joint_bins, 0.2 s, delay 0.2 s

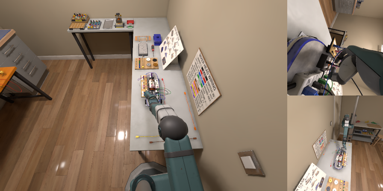R joints -89 76 72 -32 -69, 100 758 117, 57 61 -55, -73 68 0, 7, tips 18 31 107, 18 63 107, 6 44 72. Torso joints 813. Base. Head 82 58. Camera -51 241 931, 7 52 -85, 99 -14 0

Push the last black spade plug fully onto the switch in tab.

127 124 135 125 128 25 128 129 128 128 128 128 128 128 128 128 128 128 128 128 128
